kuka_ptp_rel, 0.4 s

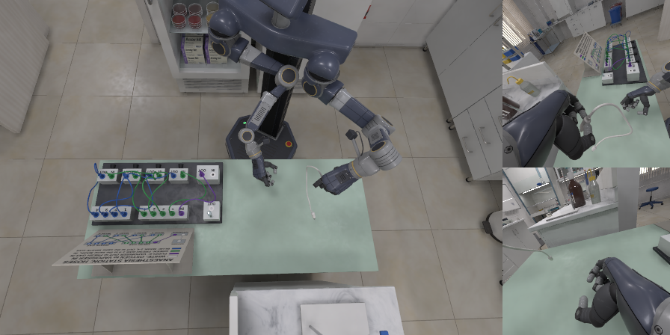R joints -89 74 113 88 -5 -58 -35, 416 229 828, -18 77 -62, 97 22 0, 17, tips 17 25 107, 17 69 108, 6 44 74, -10 40 66, -21 39 60. L joints 75 85 -48 80 102 -101 -15, 441 388 1088, -11 -18 -98, -87 49 1, 3, tips 18 -34 106, 18 -58 108, 7 -45 63, -10 -43 56, -22 -42 51. Torso joints 510. Base. Camera 831 268 1963, -33 -13 -93, -46 89 4

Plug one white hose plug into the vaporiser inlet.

R: PTP_REL {A1 -0.39, A2 -1.45, A3 0.80, A4 -7.93, A5 1.44, A6 6.76, A7 -0.98}
R: GRIP(16.3)
L: PTP_REL {A1 0.86, A2 -2.50, A3 -1.08, A4 1.85, A5 -1.17, A6 1.27, A7 -0.73}
L: GRIP(0.0)
